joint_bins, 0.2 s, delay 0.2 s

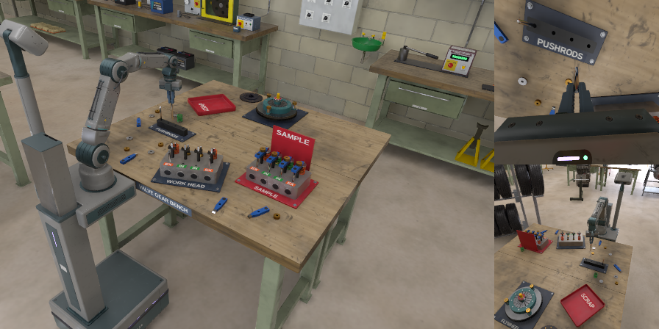R joints -7 25 -7 78 3 77 -23, 602 24 1204, 0 0 -100, 40 -92 0, 7. Torso joints 589. Base. Camera -781 -1297 2050, 72 42 -55, 54 -84 6

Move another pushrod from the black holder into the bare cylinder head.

140 115 124 139 127 130 112 1 128 128 128 128
